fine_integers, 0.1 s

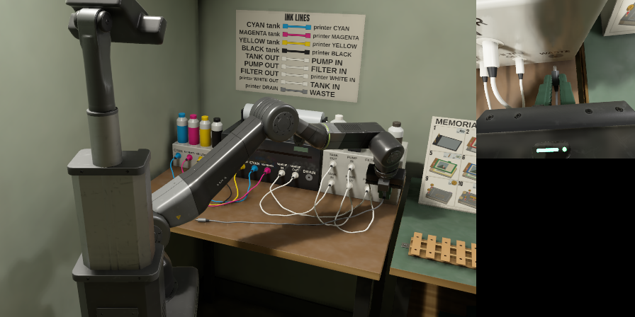R 421 -717 55, 45 -20 -87, -41 -91 0, 11. Camera -968 -224 737, 93 -1 -37, -1 -100 0
42147,-71737,5493,28715,-6198,7629,1137

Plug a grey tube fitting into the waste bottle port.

42292,-71935,5551,28717,-6205,7626,0
